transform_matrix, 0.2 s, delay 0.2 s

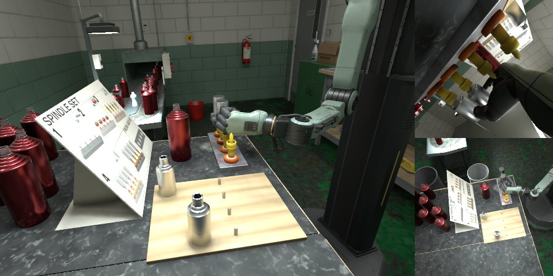R 579 -27 132, 17 -98 14, 98 17 0, 33, tips 19 20 148, 20 91 150, 8 53 83, -13 50 73. Base. Camera 849 704 391, -25 -88 -41, -96 29 -4
matrix: 0.025 0.985 0.171 0.579 -0.134 0.173 -0.976 -0.027 -0.991 0.001 0.137 0.132; gripper: 0.033; thumb: 0.019 0.020 0.148; index: 0.020 0.091 0.150; middle: 0.008 0.053 0.083; ring: -0.013 0.050 0.073
base: 0.000 0.000 0.000

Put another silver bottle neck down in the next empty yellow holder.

matrix: 0.030 0.982 0.189 0.575 -0.099 0.191 -0.977 0.007 -0.995 0.011 0.103 0.166; gripper: 0.032; index: 0.020 0.092 0.150; middle: 0.008 0.053 0.089; ring: -0.013 0.049 0.079
